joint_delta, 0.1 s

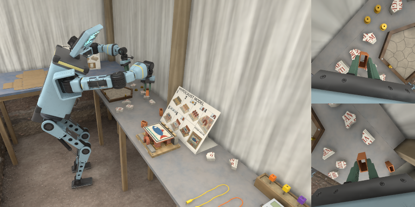R joints 125 25 -92 62 -84 96 -29, 635 -205 1005, 0 0 -100, 91 -40 0, 23. L joints 131 52 -101 92 -79 76 -10, 576 294 990, 16 -18 -97, -74 -67 0, 23. Torso joints 404. Base. Camera 164 -1687 1738, 30 82 -48, 94 -33 4

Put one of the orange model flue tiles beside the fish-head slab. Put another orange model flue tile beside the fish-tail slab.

R499501500500500499500494 L516452496532506493558494 B500500500
